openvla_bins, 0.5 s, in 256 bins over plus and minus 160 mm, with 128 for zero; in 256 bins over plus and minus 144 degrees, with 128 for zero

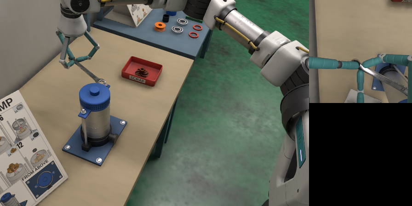R -272 -125 959, -17 66 73, 70 61 -38, 10, tips 0 -11 165, 11 5 167, -11 6 167. Base. Camera 1573, 12 -69 -71

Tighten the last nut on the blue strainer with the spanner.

137 131 128 128 129 129 0 128 128 128 128 128 128 128 128 128 128 128 128
